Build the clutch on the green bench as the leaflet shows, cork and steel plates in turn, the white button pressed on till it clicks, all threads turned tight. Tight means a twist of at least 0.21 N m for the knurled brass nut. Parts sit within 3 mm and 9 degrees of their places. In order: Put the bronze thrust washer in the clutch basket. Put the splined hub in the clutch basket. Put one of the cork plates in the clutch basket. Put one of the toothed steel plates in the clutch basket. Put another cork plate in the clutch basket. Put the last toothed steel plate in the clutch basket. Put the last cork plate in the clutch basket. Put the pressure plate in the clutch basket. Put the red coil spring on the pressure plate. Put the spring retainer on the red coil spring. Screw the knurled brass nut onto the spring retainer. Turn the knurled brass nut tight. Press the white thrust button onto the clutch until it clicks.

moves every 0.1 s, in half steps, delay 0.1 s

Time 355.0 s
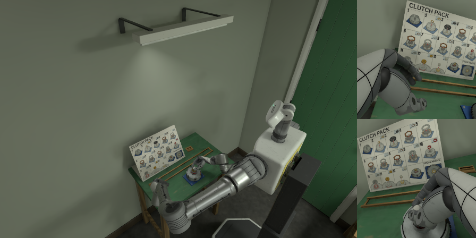C537 R524814512431562462453501588001t517538633i517562635m507549568r489546560e658799515 L469806473545567559580499440036t514476634i526423635m507423635r489457571e495717366

Rt501519493i504479491
Rt500507498i501493498
R510488505t500500499i500501500
Rt500500499
Rt500500499i500500499
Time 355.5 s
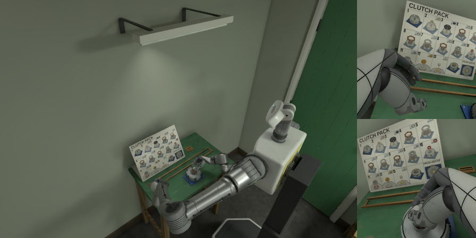C537 R524813512431561462453501588004t516537634i517564635m507549568r489546560e658799515 L469806473545567559580500440036t514476634i526423635m507423635r489457571e495717366

Rt500499500
Rt499497500i499503500
Rt499492501i499508501m500499503r500499503
Rt498487501i499513501m500498505r500498506
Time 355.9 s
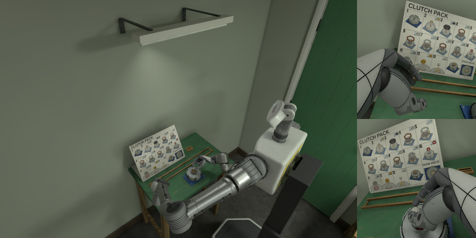C537 R525813513430561462453501588005t516535633i517565634m507549568r489546560e659799515 L469806473545567559580500440036t514476634i526423635m507423635r489457571e495718367

Rt498487501i500513501m500499508r500497507
Rt498489500i499511500r500499506
Ri500506500m500500506r500500505
Rm500500504
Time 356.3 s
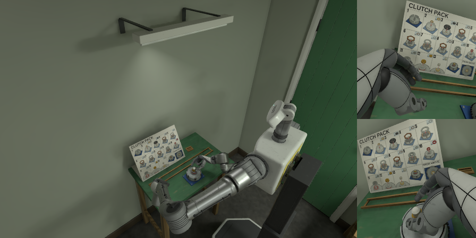C537 R525813513431561462453501588027t514521634i516581636m507547576r489543568e659799515 L469806473545567559580500440036t514476634i526423635m507423635r489457571e495718367

Rt500499500i500501500
hold
hold
R505496501
R517486508e507496519
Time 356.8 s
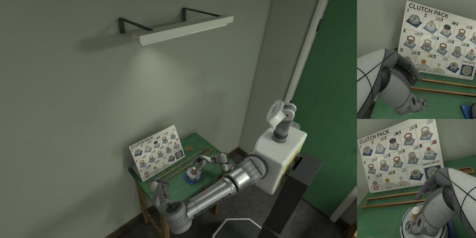C537 R525813513431561462453501588031t513518634i516583636m507547580r489544571e658799515 L469806473545567559580500440036t514476634i526423635m507423635r489457571e495718367

R531472516
R552458527
R568450538
R578448546e560482552
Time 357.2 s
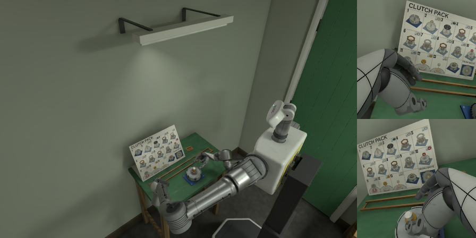C537 R532807517431561462453501588031t513518634i516583636m507547580r489544571e663798520 L469806473545567559580500440036t514476634i526423635m507423635r489457571e495718367

R577452549e563478557
R575456550e564474555
R571458548
R558464537
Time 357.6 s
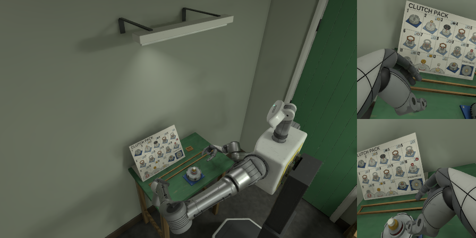C537 R548797528430561463453500588031t513518634i516583636m507547580r489544571e677794530 L469806473545567559580500440036t514476634i526423635m507423635r489457571e495718367

R542474526
R524486513
hold
hold
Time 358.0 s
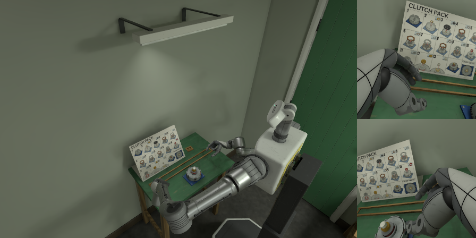C537 R555793532431561462453501588031t513518634i516583636m507547580r489544571e686790535 L469806473545567559580500440036t514476634i526423635m507423635r489457571e495718366

hold
hold
hold
hold
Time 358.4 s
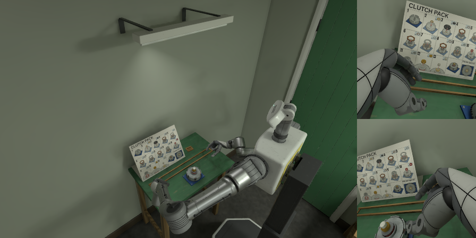C537 R555793532431561462453501588031t513518634i516583636m507547580r489544571e686790535 L469806473545567559580500440036t514476634i526423635m507423635r489457571e495718366

hold
hold
hold
